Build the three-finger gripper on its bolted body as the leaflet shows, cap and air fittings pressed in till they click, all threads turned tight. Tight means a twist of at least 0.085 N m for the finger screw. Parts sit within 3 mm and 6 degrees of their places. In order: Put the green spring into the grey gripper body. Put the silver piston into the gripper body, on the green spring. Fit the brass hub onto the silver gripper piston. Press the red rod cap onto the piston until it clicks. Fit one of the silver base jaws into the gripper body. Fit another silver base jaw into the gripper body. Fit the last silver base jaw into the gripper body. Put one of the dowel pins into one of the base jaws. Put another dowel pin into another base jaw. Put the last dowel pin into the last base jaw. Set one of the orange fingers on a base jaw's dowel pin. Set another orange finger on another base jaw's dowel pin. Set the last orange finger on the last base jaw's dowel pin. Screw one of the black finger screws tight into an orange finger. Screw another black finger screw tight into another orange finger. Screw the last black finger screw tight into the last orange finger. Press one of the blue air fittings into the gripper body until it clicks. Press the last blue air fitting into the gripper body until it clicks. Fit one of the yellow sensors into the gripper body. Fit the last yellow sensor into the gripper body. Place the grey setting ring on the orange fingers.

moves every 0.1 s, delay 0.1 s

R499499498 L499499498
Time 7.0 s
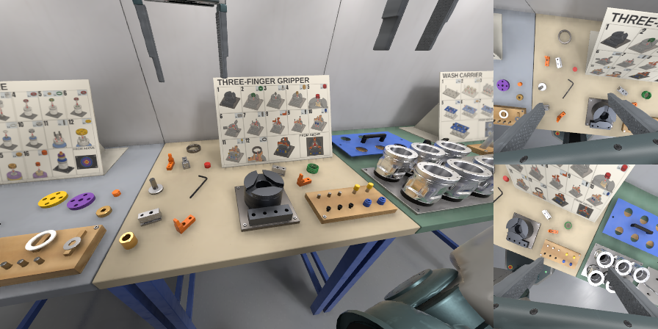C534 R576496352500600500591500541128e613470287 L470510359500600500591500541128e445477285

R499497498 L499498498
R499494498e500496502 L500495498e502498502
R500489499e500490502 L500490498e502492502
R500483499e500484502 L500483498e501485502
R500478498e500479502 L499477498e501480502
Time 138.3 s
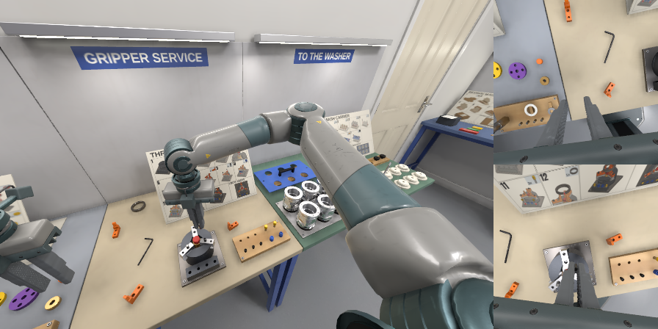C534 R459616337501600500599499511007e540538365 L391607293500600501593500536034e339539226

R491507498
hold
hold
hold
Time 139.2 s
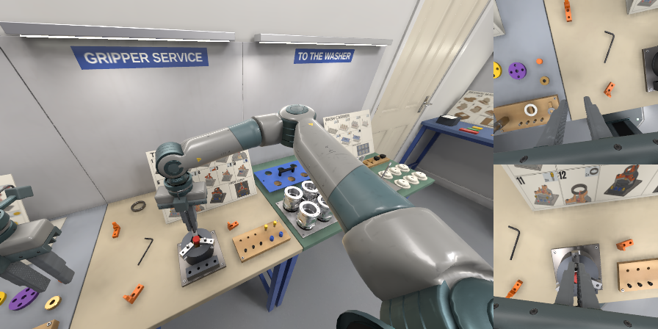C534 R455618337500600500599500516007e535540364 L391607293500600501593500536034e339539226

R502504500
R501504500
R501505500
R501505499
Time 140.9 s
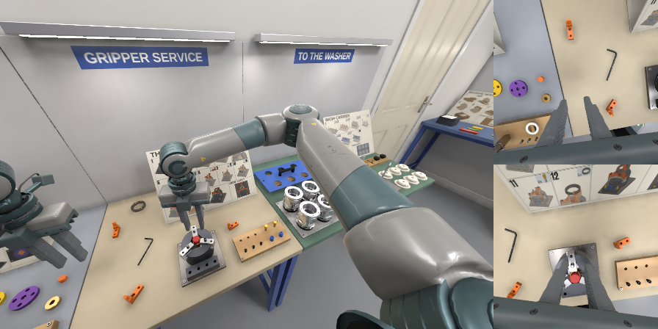C534 R459617338500600500599500510034e539539365 L386611309500600500593500536034e341540237

R559479514500524500500e561486499 L482521557e514510543
R559484515500524500500 L482524556e516511544
R558487515500524499500 L482525554e517511542
R557490514500524499500 L484527550
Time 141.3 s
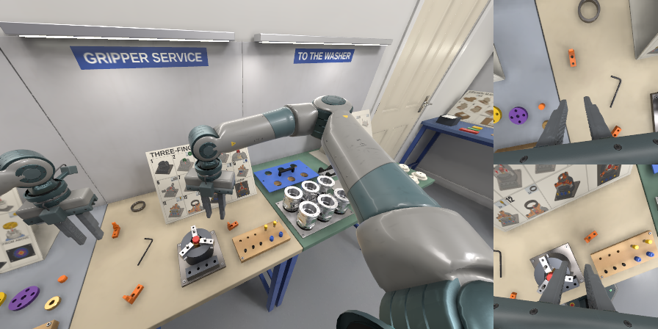C534 R477609342499600501599501484034e559533365 L379618328501600500593500536034e345543251

R556491513499525499500 L485527544
R556493513499525500500 L489525534
R556494514500525500500 L492520523
R558496514500524500500e560504480 L496512512
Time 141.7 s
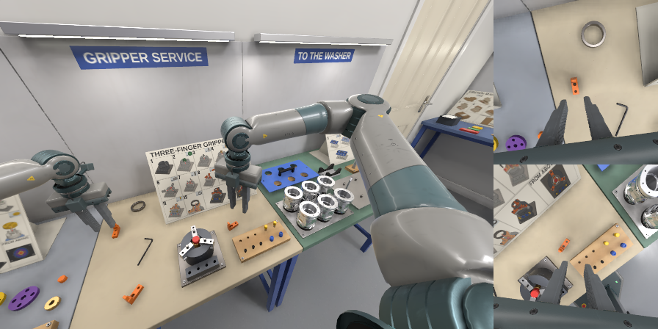C534 R496606347500600500590500456034e580533361 L374627344501600500593500536034e350548263

R560497515500524499500e559505477
R560499515500523499500e559506474
R558501514500520499500
R548503511500516499500
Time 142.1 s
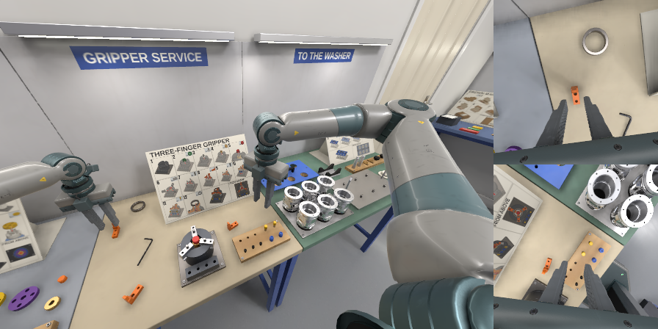C534 R516605353499600500574501433034e601534353 L373631347500600500593500536034e352550265

R535504508500511499500
R520503505
R508501502500503500500
hold
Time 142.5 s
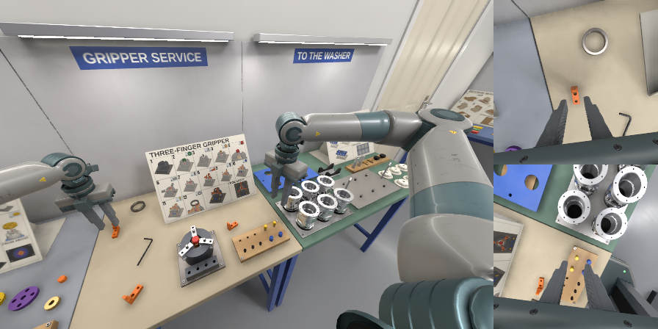C534 R529606356500600500563500422034e613538346 L373630347500600501593500536034e351550265

hold
hold
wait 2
R499499498
hold
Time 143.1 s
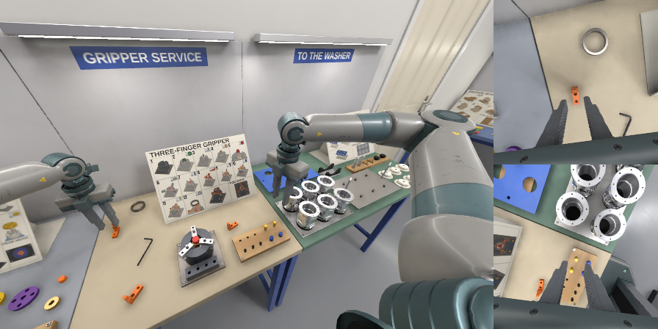C534 R530606356500600500562500421034e614538346 L373631347500600501593500536034e351550265

hold
hold
hold
L500508500
L501518500
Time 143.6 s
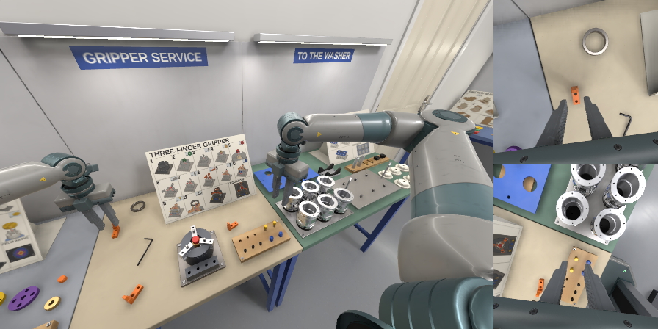C534 R529606356500600500562500421034e614538346 L373631347500600501593500536034e351550265

L501526500500501500500
L500527500
L500524499
L500518499500500500500
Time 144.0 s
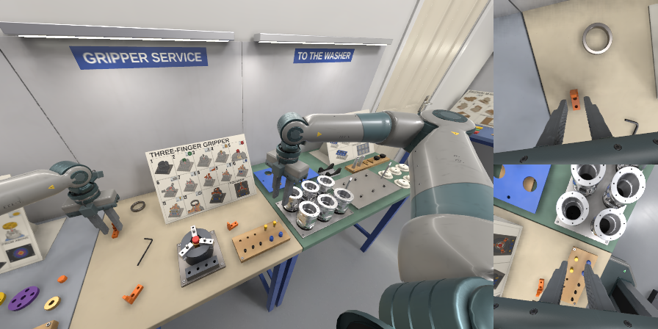C534 R529606356500600500562500421034e614538346 L373639348500600500594500535034e352554266

L501511499
hold
hold
L500499499
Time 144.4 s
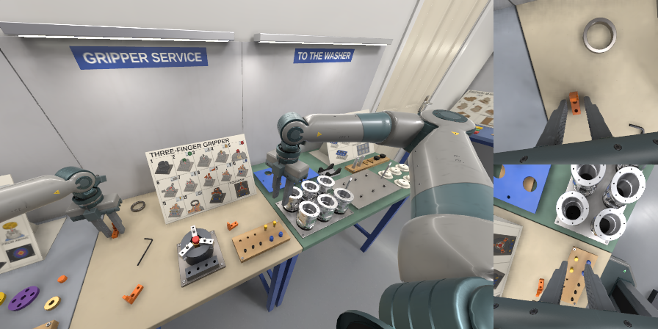C534 R529606356500600500562500421034e614538346 L373643348500600500594500535034e352556267

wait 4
L499499499
hold
hold
hold
L500499499500500500466
hold
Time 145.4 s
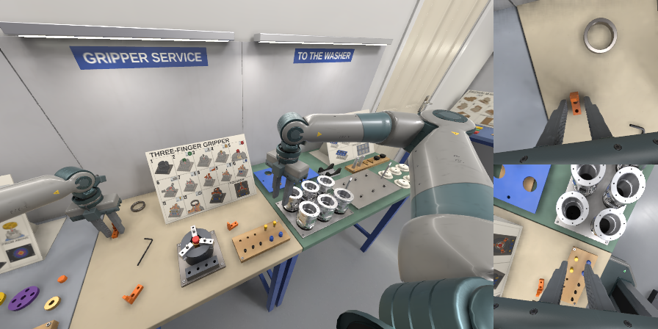C534 R529606356500600500562500421034e614538346 L373643348500600500594500535034e352556267

hold
hold
L501497498
L503488497500502500500
L508477496500505500500
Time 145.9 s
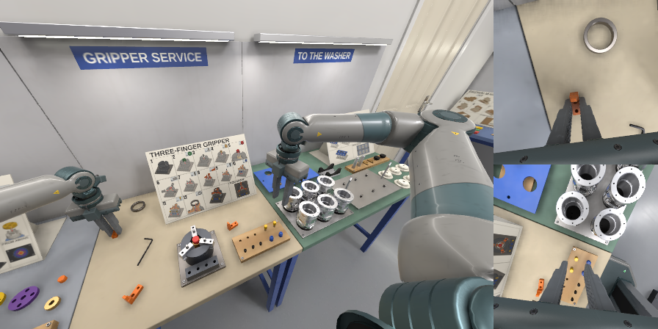C534 R529606356500600500562500421034e614538346 L373643348500600500594500535015e352556267

L521466492500509500500
L535462488500513500500
L547464483500517500500e502478502
L553469481500519500500
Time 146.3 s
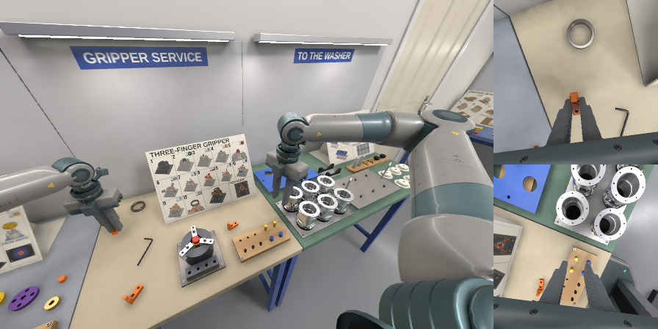C534 R529606356500600500562500421034e614538346 L381632345499600501597500525015e352552265

L556474480499521500500
L558477480499521499500
L559480480499522499500
L560482479499522499500
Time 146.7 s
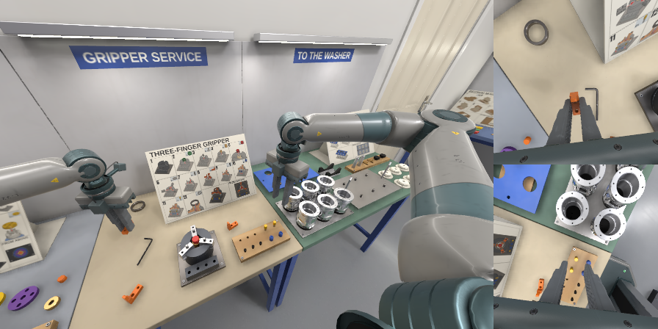C534 R529606356500600500562500421034e614538346 L399623339499600501600501501015e353545267

L560484479499523500500
L560486479499523500500
L560488479500522499500e521489525
L560489479500521499500e521490525
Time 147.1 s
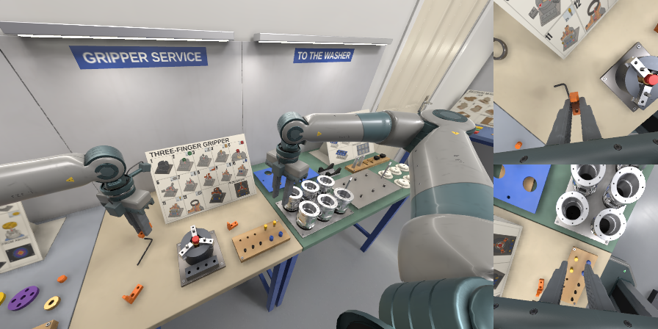C534 R529606356500600500562500421034e614538346 L419618332499600500597501475015e357542273

L561490478500521499500
L560493478499520499500
L556497480499517500500
L549501482500514500500
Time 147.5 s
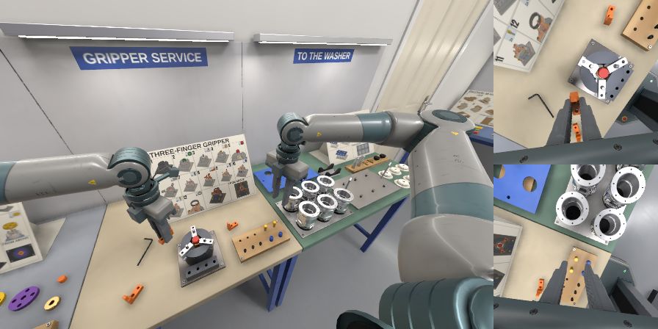C534 R529606356500600500562500421034e614538346 L440616326499600500588501452015e365539282

L536506487500510499500
L522509491500506499500
L510507496
L503504497
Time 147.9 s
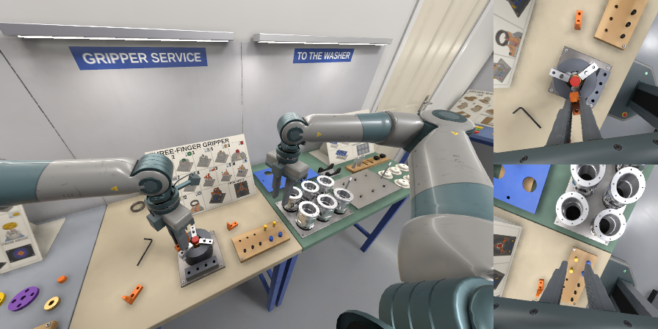C534 R529606356500600500562500421034e614538346 L452618321500600500582500442015e373540290

hold
hold
L499499499
hold
L499500499500501500500
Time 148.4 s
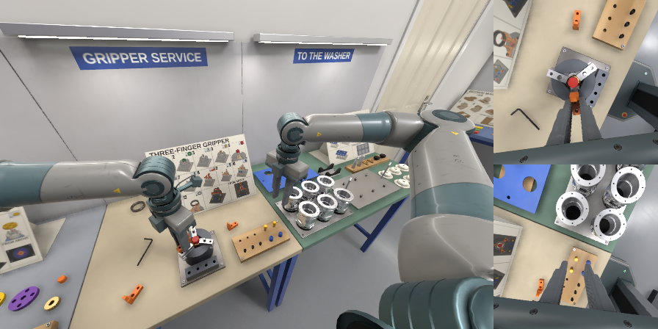C534 R529606356500600500562500421034e614538346 L452618321500600500582500442015e374541291

L500502499
L500504499
L500505499
L500505499
